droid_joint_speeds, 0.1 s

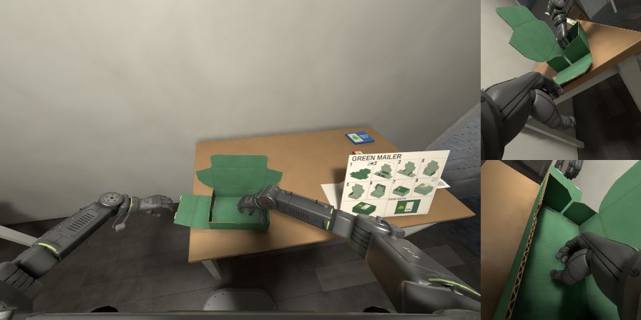R joints 40 29 -76 85 55 -42 -12, 451 -26 16, -3 -4 -100, 42 91 -5, 23, tips 12 22 104, 18 57 106, 3 57 106, -10 57 102, -24 58 92. L joints 15 56 -36 72 121 -55 -96, 442 331 43, 10 -24 -97, -38 89 -26, 48, tips 13 -9 104, 18 -69 105, 4 -70 105, -10 -71 102, -23 -72 91. Torso joints 820. Base. Head 0 47. Camera 129 0 710, 68 0 -73, 0 -100 0

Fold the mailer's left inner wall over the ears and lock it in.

[0.00, 0.00, 0.00, 0.00, 0.00, 0.00, 0.00, 0.60, 0.000, 0.000, 0.000, 0.000, 0.000, 0.000, 0.000, 0.000, 0.000, 0.000, 0.000, 0.000, 0.000, 0.000, 0.000, -0.04, -0.02, -0.05, 0.24, -0.14, 0.18, 0.22, 0.38, 0.000, 0.000, 0.000, 0.000, 0.000, 0.000, 0.000, 0.000, 0.000, 0.000, 0.000, 0.000, 0.000, 0.000, 0.000, 0.000, 0.000, 0.000, 0.00, 0.00, 0.00]
